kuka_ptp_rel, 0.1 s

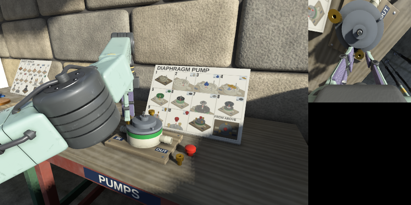R joints 47 109 -81 77 -73 103 -89, 791 -61 124, -1 0 -100, -84 -54 1, 33. Torso joints 561. Base. Camera 322 -442 372, 82 47 -33, 49 -87 -1

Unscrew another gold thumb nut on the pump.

PTP_REL {A1 0.25, A2 0.85, A3 -0.92, A4 0.27, A5 0.87, A6 -0.95, A7 12.64}
